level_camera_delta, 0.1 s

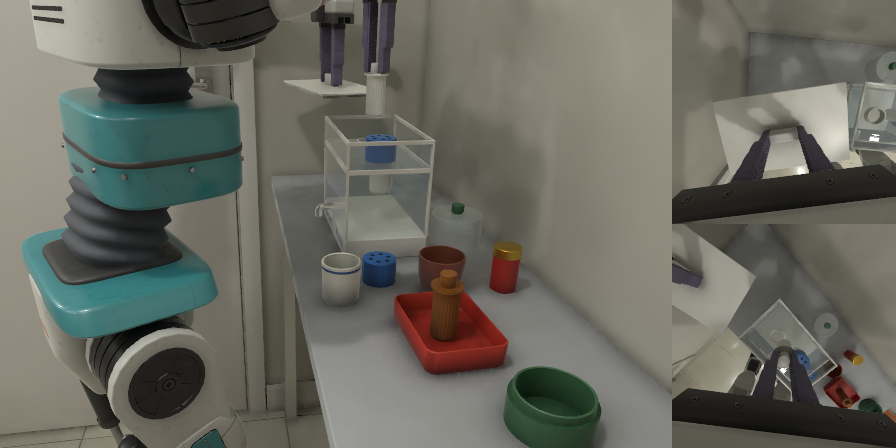R 76 98 1047, 0 100 -1, 76 0 -65, 20. L -8 149 1287, 0 100 0, 41 0 -91, 49. Base. Camera 420, 1 37 93, 100 -2 0

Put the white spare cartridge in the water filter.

R491523519501498500480 L500499500500500500490
